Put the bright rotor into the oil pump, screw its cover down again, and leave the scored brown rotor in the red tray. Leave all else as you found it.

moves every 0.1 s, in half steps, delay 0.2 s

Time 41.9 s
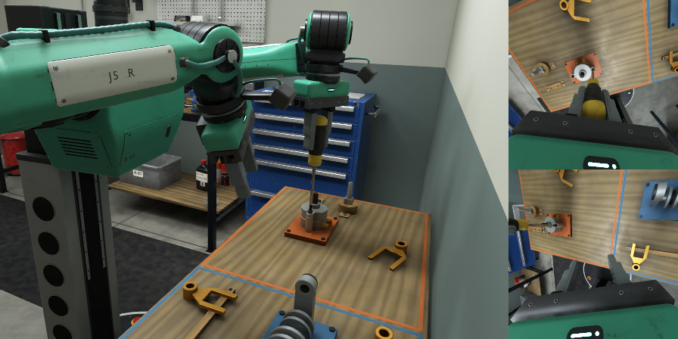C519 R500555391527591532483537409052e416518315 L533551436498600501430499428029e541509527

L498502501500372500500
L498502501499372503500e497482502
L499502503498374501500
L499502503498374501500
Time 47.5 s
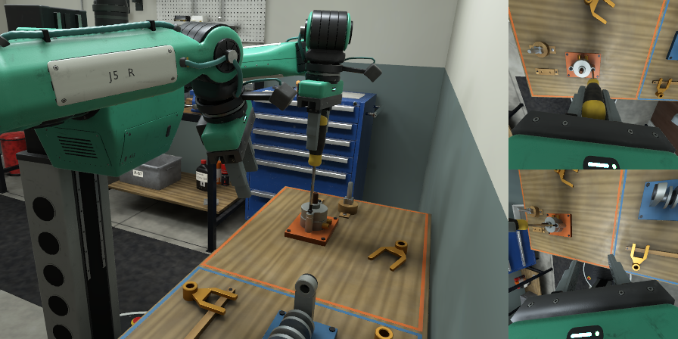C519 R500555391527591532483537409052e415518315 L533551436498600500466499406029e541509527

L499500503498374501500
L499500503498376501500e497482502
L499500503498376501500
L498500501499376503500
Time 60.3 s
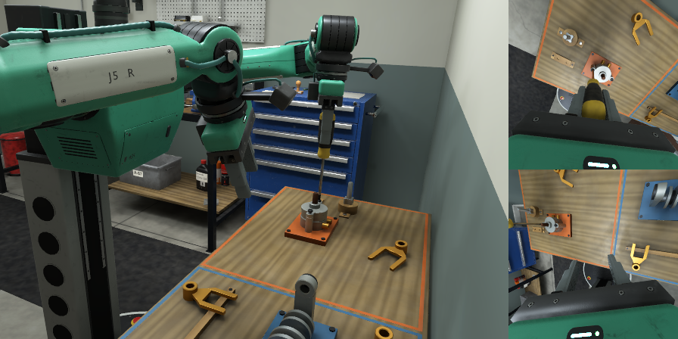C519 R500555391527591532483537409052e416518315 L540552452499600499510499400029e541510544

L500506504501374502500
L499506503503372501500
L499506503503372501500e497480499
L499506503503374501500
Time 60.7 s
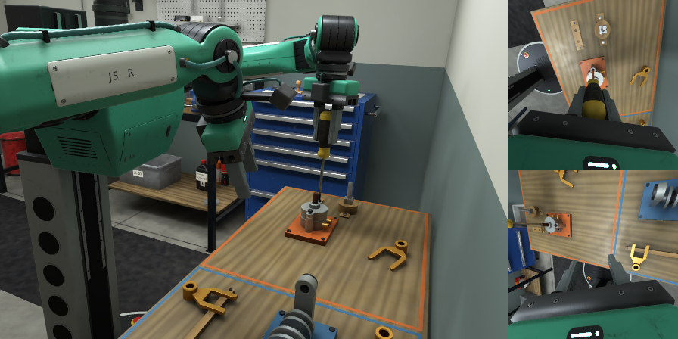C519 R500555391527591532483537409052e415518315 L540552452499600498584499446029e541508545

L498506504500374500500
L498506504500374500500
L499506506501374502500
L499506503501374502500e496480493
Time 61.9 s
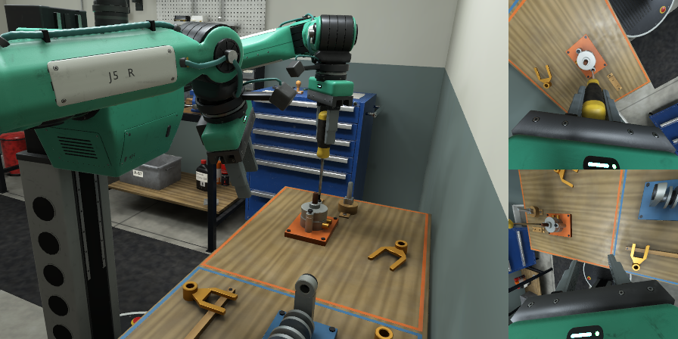C519 R500555391527591532483537409052e415518315 L540552452501600501448500586029e538494544

L499484503500544500500
L498490501500594500500
L498498501499620498500
L499500503499624498500e507522503
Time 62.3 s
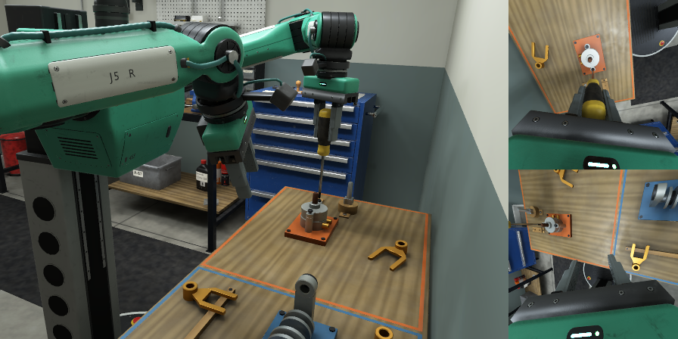C519 R500555391527591532483537409052e415518315 L540550452500600501448499585029e538495544

L499498503499624498500
L497498502500626500500
L497498502500624500500
L499498503499624498500
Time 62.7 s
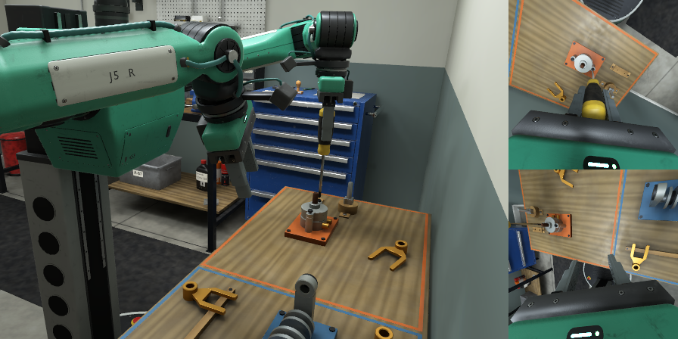C519 R500555391527591532483537409052e415518315 L540550452501600500534500594029e539500545

L499498503499624498500e504518502
L498498504499624498500
L497498502499624498500
L498500501500624500500
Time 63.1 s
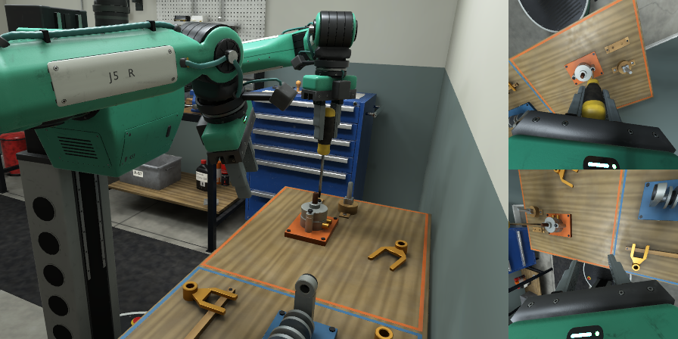C519 R501555391527591532483537409052e415518315 L540550452501600499595499533029e540504545

L499498503500624500500
L498498504500624500500e503518498
L498498504499626498500
L497498502499626498500
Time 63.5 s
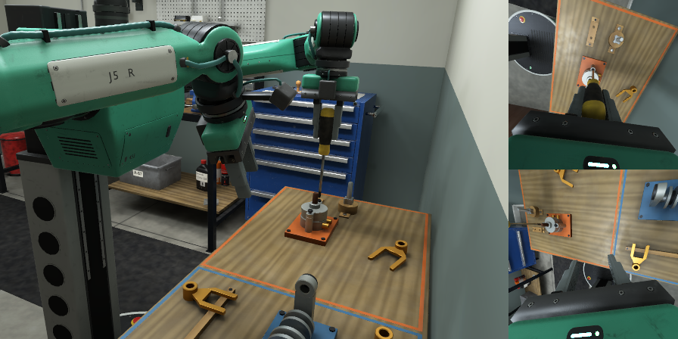C519 R501555391527591532483537409052e415518315 L540550452500600498585499447029e541508545

L497498502499624498500
L499498503499624498500e502510492
L499500503500626500500
L498500504502624499500
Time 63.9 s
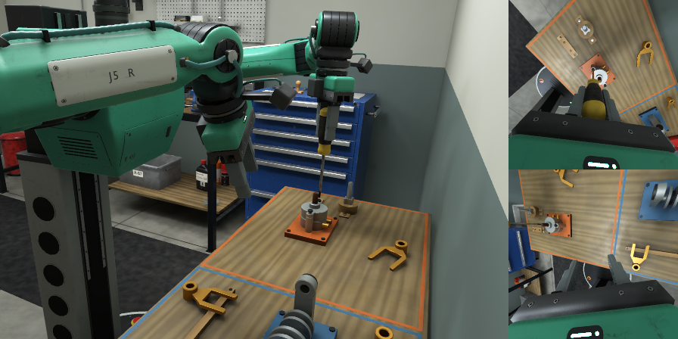C519 R500555391527591532483537409052e415518315 L540550452499600498511499401029e541511544

L498502504499624498500
L499502503499618498500
L499508503500576500500
L498512501500520500500
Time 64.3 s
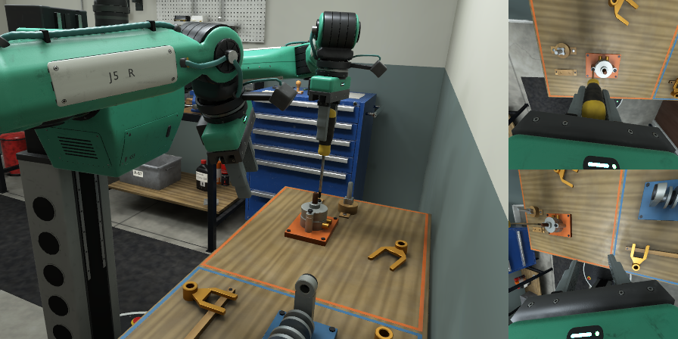C519 R500555391527591532483537409052e415518315 L540551452498600500429499429029e542515543

L497510502500454500500
L498508504500404500500e499492506
L499506503500382500500e499490506
L499506503501374502500
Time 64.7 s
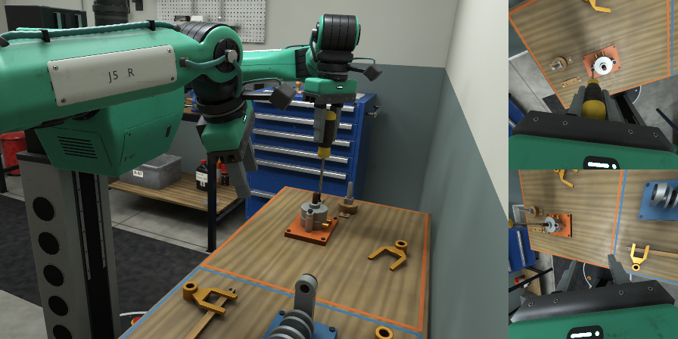C519 R500555391527591532483537409052e415518315 L540552452498600500429499429029e542515543

L501506502501372502500
L499506503500374500500
L499506503500372500500e498486504
L500506504500374500500
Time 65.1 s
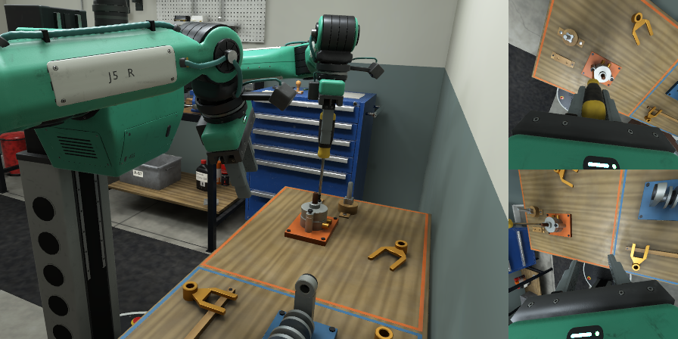C519 R500555391527591532483537409052e415518315 L540552452498600499510499401029e542513544

L500506504501374502500
L499506503501374502500
L499506503503374501500
L498506504503374501500e497480499
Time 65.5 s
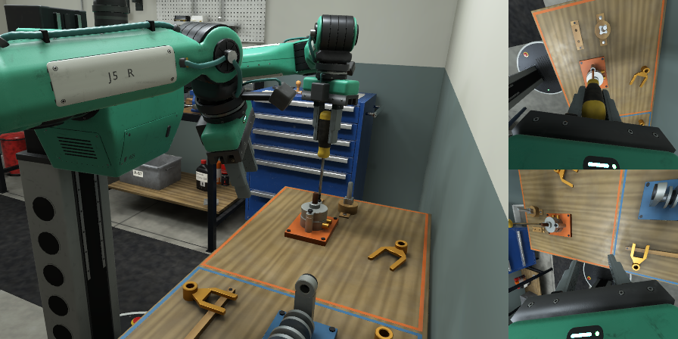C519 R500555391527591532483537409052e416518315 L540552452499600498584499446029e541509545

L499506506500374500500
L499506506500374500500
L499504503501372502500
L499504503501374502500
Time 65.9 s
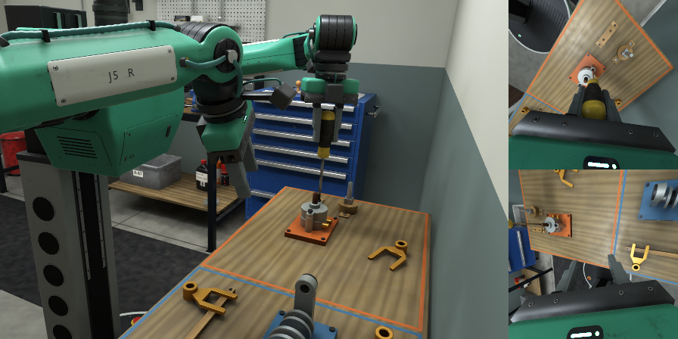C519 R500555391527591532483537409052e415518315 L540552452501600498595499532029e540505545

L499504503501374502500
L498504504501372502500e496482498
L498504504501374502500
L498504504501372502500
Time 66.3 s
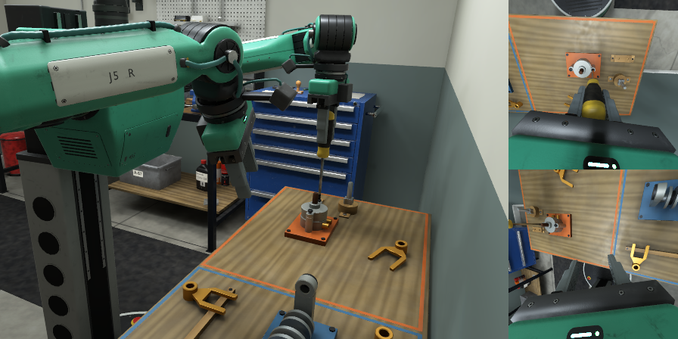C519 R500555391527591532483537409052e415518315 L540552452501600500534500594029e540502545

L498504504501372502500
L498504504501382502500e495478496
L498504504500422500500
L498504504500468500500
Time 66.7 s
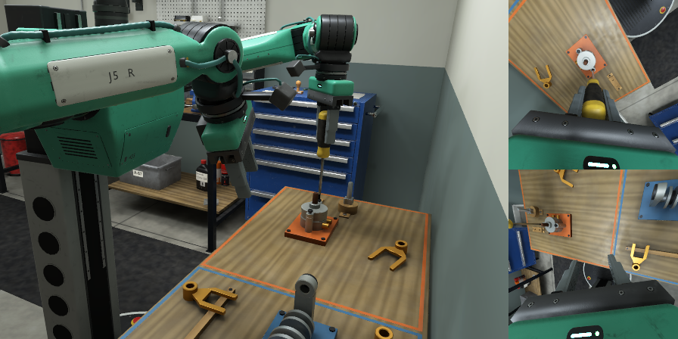C519 R500555391527591532483537409052e415518315 L540552452501600501448499585029e539497544

hold
hold
L498494501500496500500
L498486501500500500500
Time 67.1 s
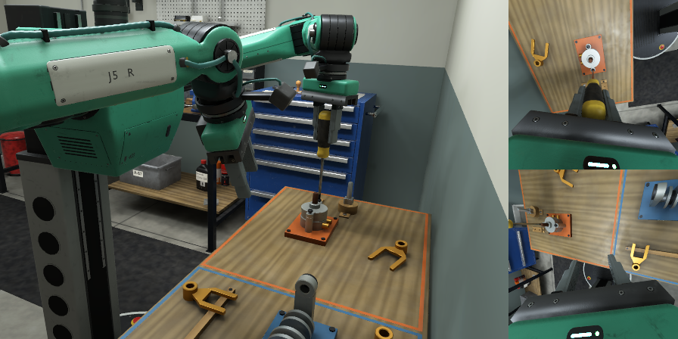C519 R500555391527591532483537409052e415517315 L540552452500600501430500571029e538496544

L497484502500542500500
L498490504500592500500
L498498504499620498500
L499498503499624498500
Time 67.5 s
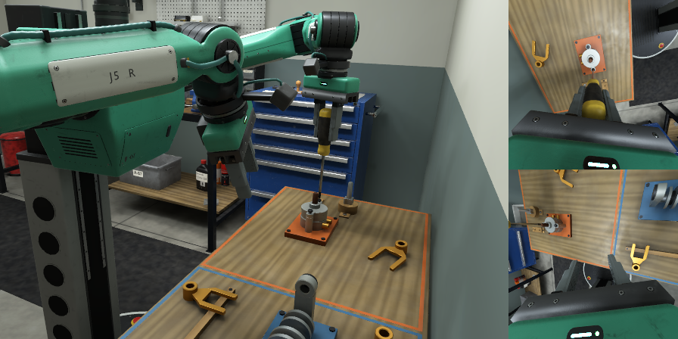C519 R500555391527591532483537409052e415517315 L540550452500600501445499583029e539497544

L499498503499626498500
L499498503499624498500e503516498
L499500503500624500500
L498498501499624498500
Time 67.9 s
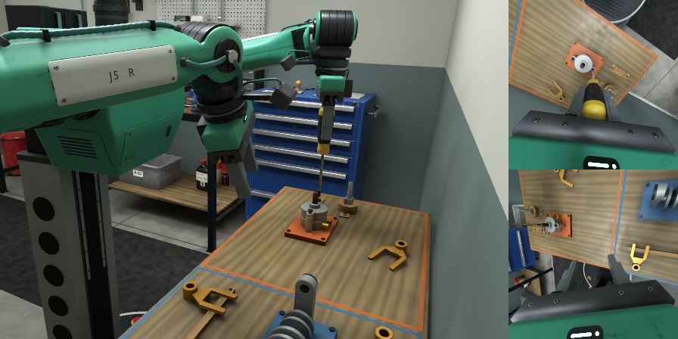C519 R501555391527591532483537409052e415518315 L540550452501600500531500595029e540501545

L498498501499624498500
L498498504499622498500
L498498504500624500500
L497498502500626500500
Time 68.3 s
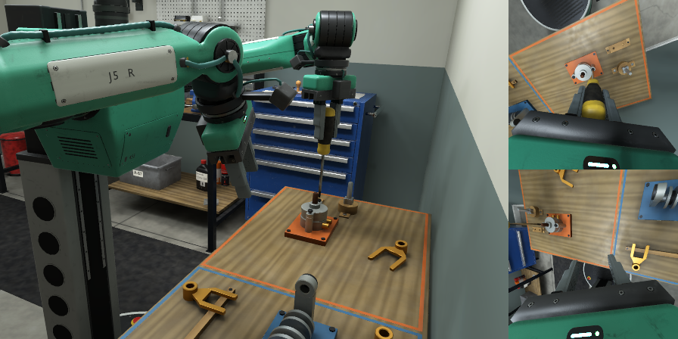C519 R500555391527591532483537409052e415518315 L540550452501600499593499536029e541506545

L498498501499624498500e502514496
L498498501499624498500
L498498504499624498500
L498498504500624500500
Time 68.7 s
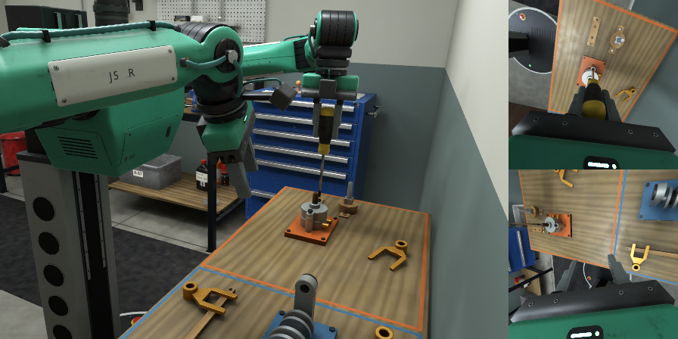C519 R500555391527591532483537409052e415518315 L540550452500600498586499449029e541509544

L498498504500624500500
L498500504499626498500e502510492
L498500501499624498500
L498498504499624498500
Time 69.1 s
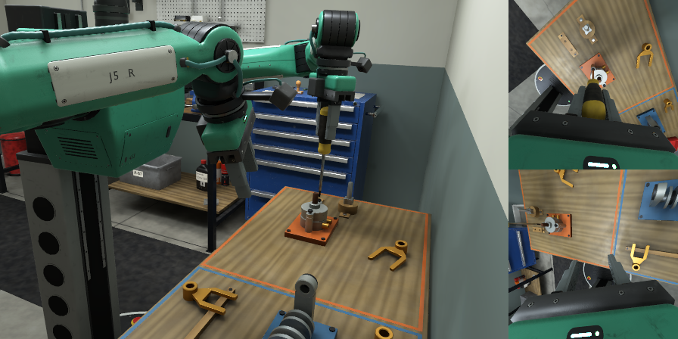C519 R501555391527591532483537409052e415518315 L540550452498600499514499401029e542513543

L498500504499624498500e499488498
L499502503499616498500
L499506503501576497500e500494496
L498514504500522500500
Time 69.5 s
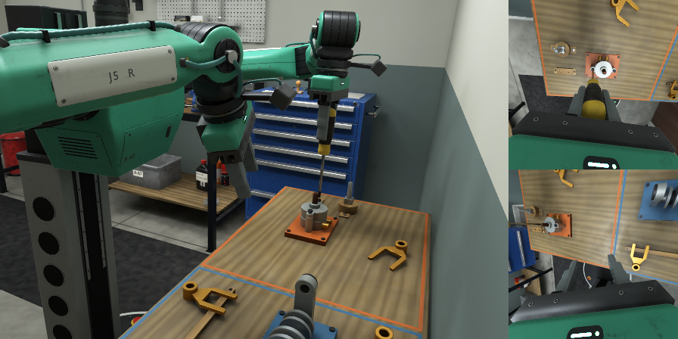C519 R501555391527591532483537409052e415517315 L540550452498600500432499427029e542512543

L499510503500460500500
L499506503500412500500
L498504501500384500500e498488501
L499504503501376502500
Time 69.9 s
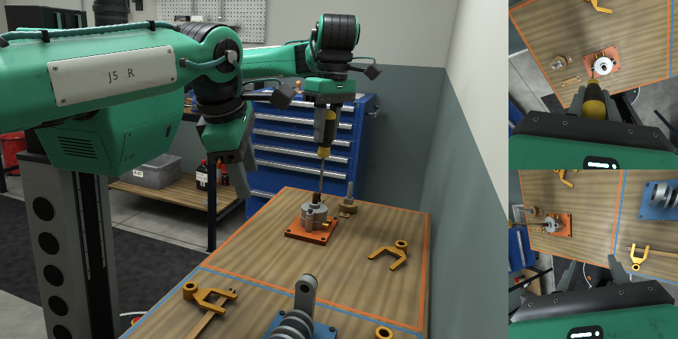C519 R500555391527591532483537409052e415518315 L540552452498600500430499428029e542512543

L499504503501374502500
L499504503500374500500
L499504503500374500500e497484507
L499504503500374500500
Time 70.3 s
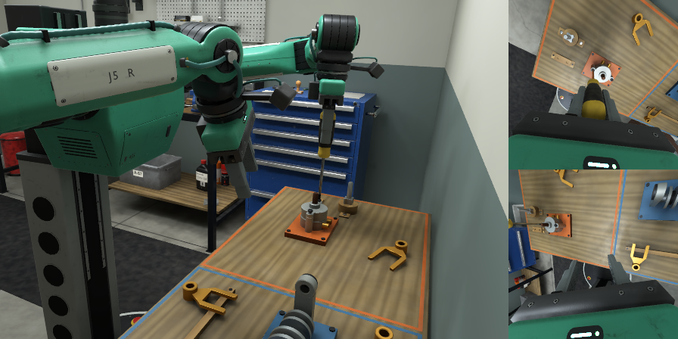C519 R500555391527591532483537409052e415518315 L540552452498600499510499401029e541509544

L499504503500374500500
L499504503500372500500
L499504503501374502500
L499504503501374502500e496480500
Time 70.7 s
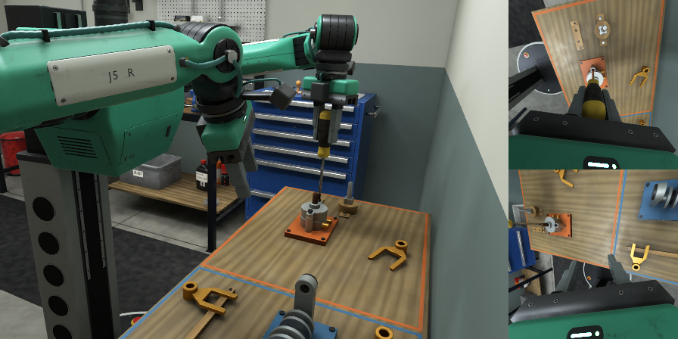C519 R500555391527591532483537409052e415518315 L540552452500600498584499446029e540505545

L499504503500374500500
L498504504500374500500
L498504504500374500500
L499504503501372502500e495478496
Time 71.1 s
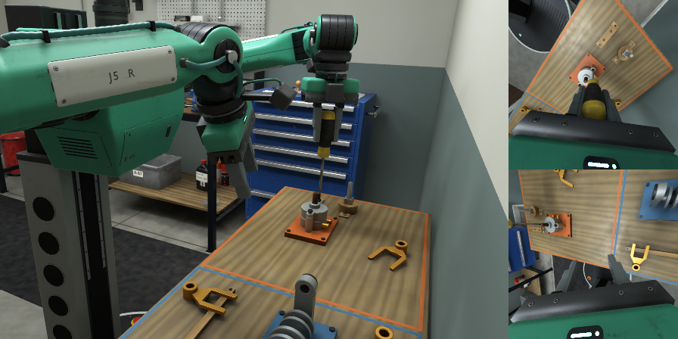C519 R500555391527591532483537409052e415518315 L540552452501600499595500532029e539501545

L499504503501374502500
L498504504501374502500
L498504504501374502500
L498504504501372502500
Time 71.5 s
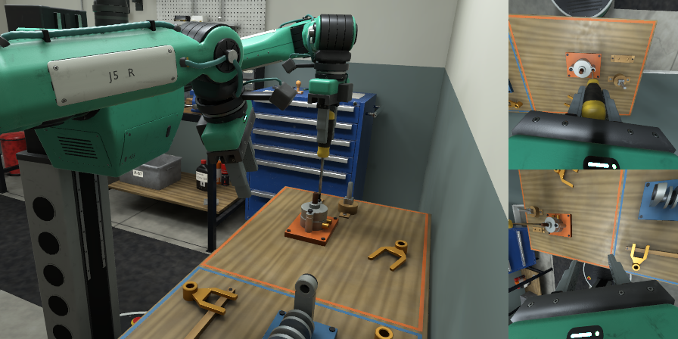C519 R500555391527591532483537409052e415518315 L540552452501600500534500594029e538496545

L498504504501372502500e492474495
L497502502500382500500
L497494502500424500500
L497484502500476500500
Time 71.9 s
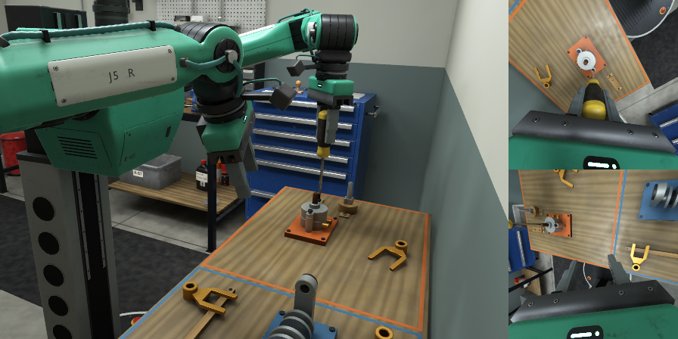C519 R500555391527591532483537409052e415518315 L540552452500600501448500585029e536490544

L499484503500542500500
L499492503500594500500
L499498503500618500500
L499498503499624498500
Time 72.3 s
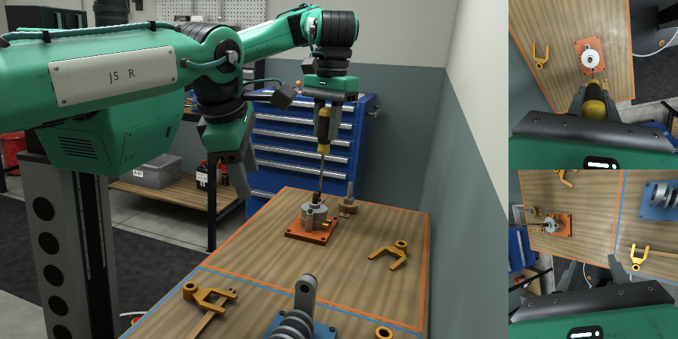C519 R500555391527591532483537409052e415518315 L540550452501600501448499585029e537491544

L498498504499624498500e507522503
L497498502499626498500
L497498502499624498500
L499498503499624498500
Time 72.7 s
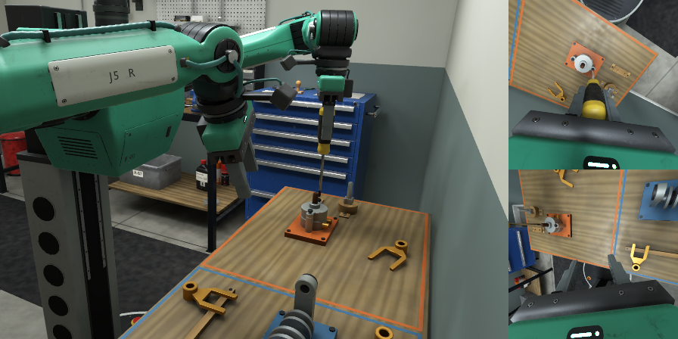C519 R501555391527591532483537409052e415518315 L540550452501600500533499594029e538496545

L499498503500626500500
L499498503500624500500e505520497
L498500501499626498500
L497498502499624498500
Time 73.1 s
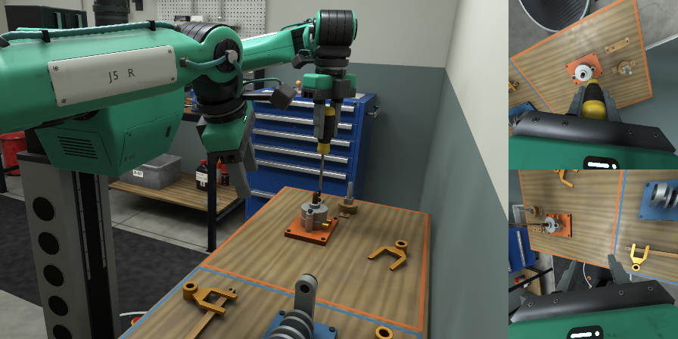C519 R500555391527591532483537409052e415518315 L540550452501600499595500532029e540501545

L497498502499624498500
L497498502500626500500e504518495
L499498503500626500500
L498498504499624498500
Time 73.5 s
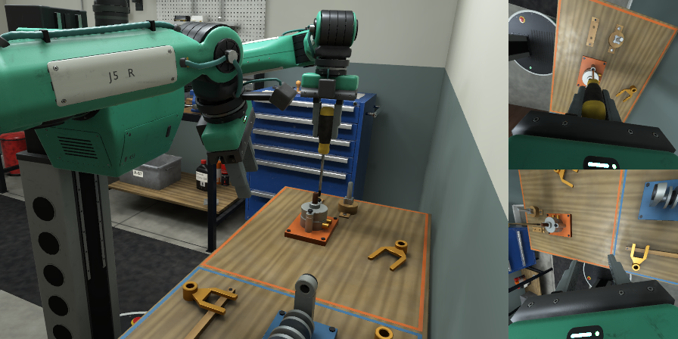C519 R500555391527591532483537409052e415518315 L540550452500600498584499446029e540506545

L498498504499624498500
L498498504499624498500
L499500503500626500500e503514493
L499500503499624498500
